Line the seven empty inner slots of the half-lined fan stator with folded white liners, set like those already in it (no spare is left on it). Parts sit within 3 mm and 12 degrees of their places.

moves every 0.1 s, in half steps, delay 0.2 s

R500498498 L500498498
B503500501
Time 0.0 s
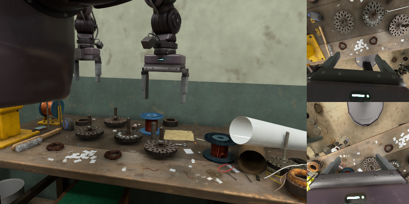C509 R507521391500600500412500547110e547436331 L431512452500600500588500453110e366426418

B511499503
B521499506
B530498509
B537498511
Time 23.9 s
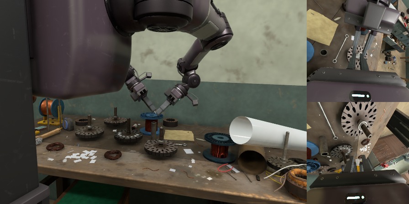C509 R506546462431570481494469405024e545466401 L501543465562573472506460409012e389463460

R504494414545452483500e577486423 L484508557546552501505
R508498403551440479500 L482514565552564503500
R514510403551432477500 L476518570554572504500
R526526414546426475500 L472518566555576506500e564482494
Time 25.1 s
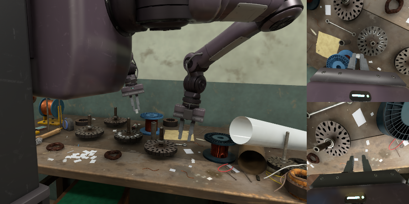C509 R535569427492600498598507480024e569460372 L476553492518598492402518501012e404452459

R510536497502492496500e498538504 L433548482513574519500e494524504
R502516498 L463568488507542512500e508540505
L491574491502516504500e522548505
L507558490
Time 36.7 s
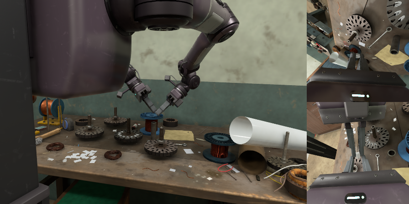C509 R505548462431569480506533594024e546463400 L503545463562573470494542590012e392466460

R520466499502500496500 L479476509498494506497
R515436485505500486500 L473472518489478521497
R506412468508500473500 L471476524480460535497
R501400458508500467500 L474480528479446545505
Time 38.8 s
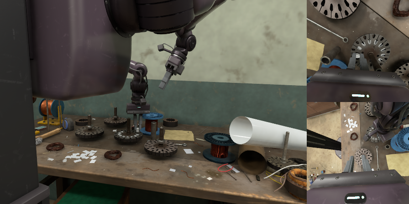C509 R508518452455588487515522596024e553436385 L482573483500600500403500476012e419473457

R496498498 L496498498
hold
L498498498500498500500
R498500498
hold
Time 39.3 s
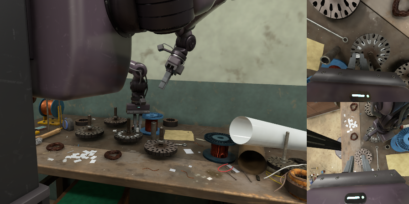C509 R508518452455588487515522596024e553436385 L482573484500600500403500476012e419473457

R498498498
L498504500498500498500
L498510502
L498510500498500500500
L500506496
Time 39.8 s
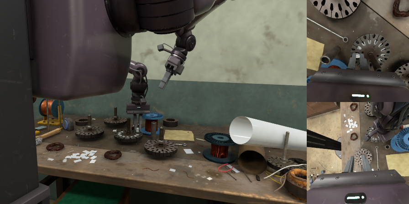C509 R508518453455588487515522596024e553436385 L482574484501600499403500475012e419474457

L500504496
L500504498
hold
hold
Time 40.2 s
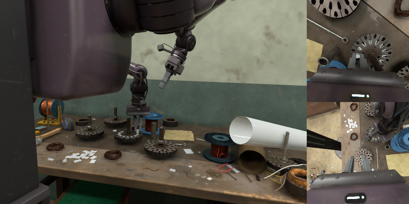C509 R508518453455588487515522596024e553436385 L482576484500600499403500475012e420475457

hold
L498506498
L498512498
L498510496
L498504498500500500510
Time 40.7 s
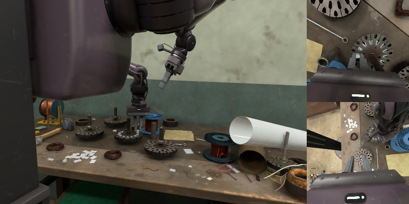C509 R508518453455588487515522596024e553436385 L482577484500600499403500475012e421476456

L498500498500500500506
hold
hold
hold
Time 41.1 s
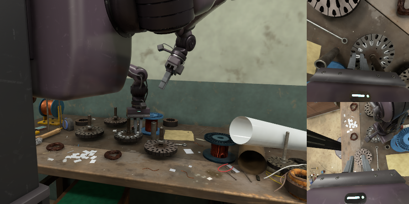C509 R508518453455588487515522596024e553436385 L482578484500600498403500475012e421476456

hold
L498498498500500498492
hold
L496500498
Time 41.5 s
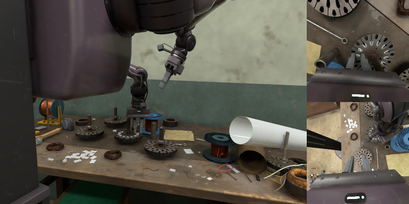C509 R508518453455588487515522596024e553436385 L482578484500600498403500475012e421476456

hold
hold
hold
hold
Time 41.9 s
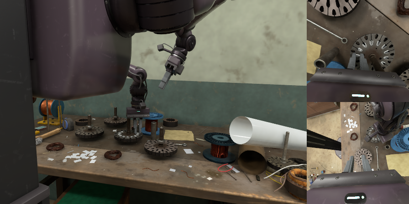C509 R508518453455588487515522596024e553436385 L482578484501600498403500475012e420476457

hold
L500500496
hold
hold
hold
L498498498500500500506
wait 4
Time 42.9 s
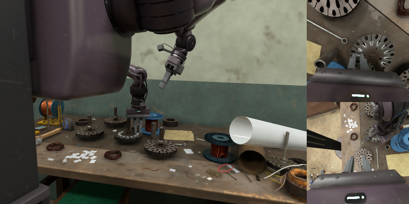C509 R508518453455588487515522596024e553436385 L482579484501600498403500476014e421476456

hold
L500490498
L502476498
L499460512500506500500
L492450535500518500500
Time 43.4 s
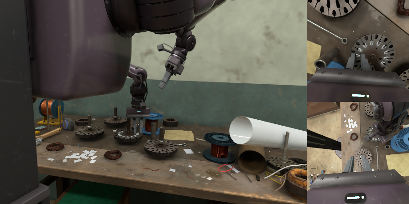C509 R508518453455588487515522596024e553436385 L482577484501600498403500475018e421475457

L484442557500532500500
L479440572502544500500
L483434551502556500500
L494424500500564500500
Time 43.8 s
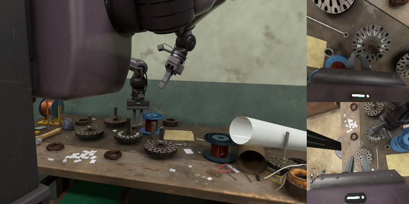C509 R508518453455588487515522596024e553436385 L480566493500600498400500493018e422468457

L503426458500562500500
L510442435500548500500e482448499
L512460435500534500500
L509474453500524500500
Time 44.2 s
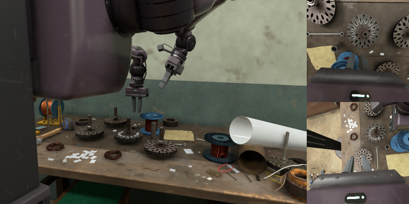C509 R508518453455588487515522596024e553436385 L480551492500600499407501537018e418455457

L504484472500514500500
hold
L498498496
hold
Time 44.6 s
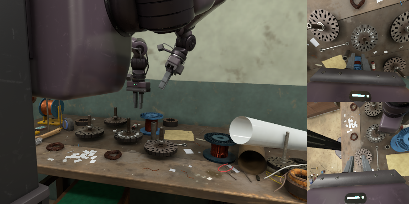C509 R508518453455588487515522596024e553436386 L482546484500600499414500551018e417452457

hold
R498494498e496496506 L498494496e506500500
R498482498e496484506 L498482498e506486500
R498466498e496468506 L498466498e506470500
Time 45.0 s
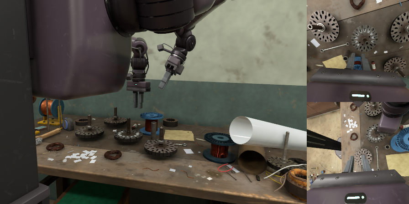C509 R508518453455588487515522596024e553436386 L482546484500600499414500551018e417451457

R498454496e494458506 L498454498e506460500
R498450496e494456506 L498450496e506458498
R500454496e494460506 L498454498e508460497
R500466498e497466508 L498466498e508468499
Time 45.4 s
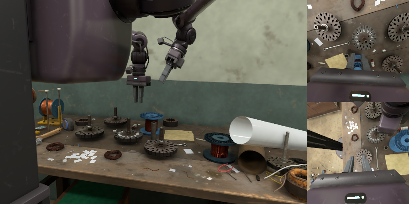C509 R508508453455588487515522596024e553427385 L482537484500600499414500551018e416443457

R498484498 L498484498e508486499
hold
R498500498
hold
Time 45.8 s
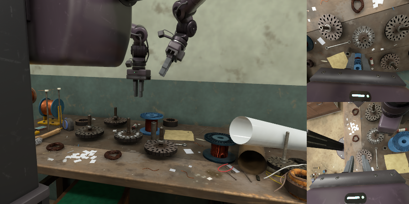C509 R508504452455588487515522596024e553423386 L482533484500600499414500551018e417438457

hold
hold
B505506502
B514518505
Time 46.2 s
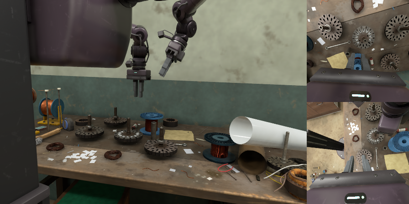C509 R508504453455588487515522596024e553422386 L482532484500600499414500551018e417438457

B523531508
B529539510
B530541511
B527536510
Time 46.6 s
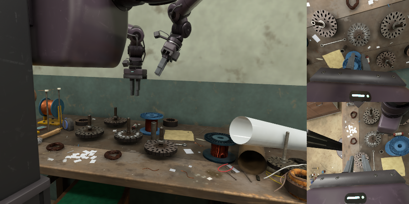C509 R499504466455588487513521597024e544423401 L472532497500600499413500549018e407438469

R505496488502500500500 B519526507
B509512503
hold
hold
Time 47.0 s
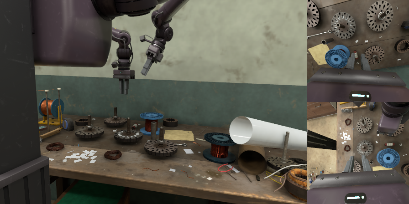C509 R487505482456589485511522597024e537422415 L460533512501600499412501547018e397438481

R502498496
hold
hold
hold
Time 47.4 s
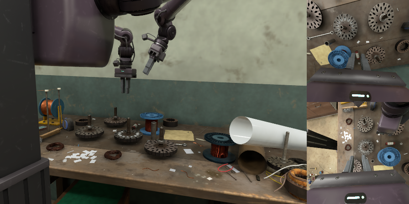C509 R490504479456589486511521597024e537422415 L463532509500600500412500547018e398438480

hold
hold
hold
L498518496500514500506
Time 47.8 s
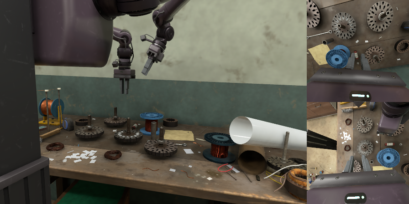C509 R488504480456589486511521597024e537422415 L461532510500600499412501547018e397438481

L496542496500530500500
L496572496500544500500
L496594494502554498500
L495610492502552498500
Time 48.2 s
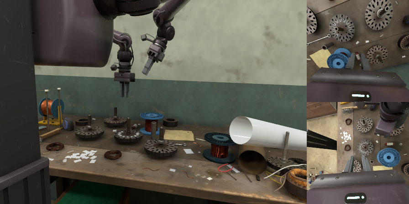C509 R489504480456589486511521597024e537422415 L461541510500600499423500564024e399442481

L495614492502546500500
L497612492502540500500e534576492
L498602494500534500500e527584486
L498576498500520498500e517570487
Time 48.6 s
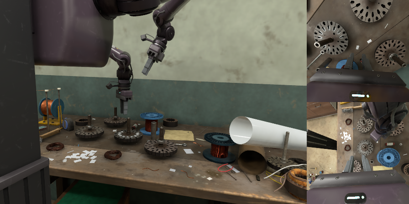C509 R489504480456589486511521597024e537422415 L461566508500600500451500587024e405455480

L498550498502508498500
L496524498502502500500
hold
hold
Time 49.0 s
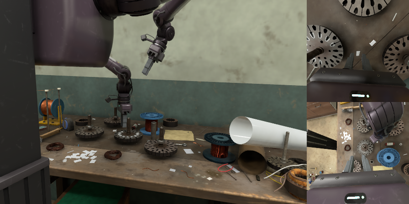C509 R489504480456589486511521597024e537422415 L461579508500600500460500591024e407465478

hold
hold
hold
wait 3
L506508504
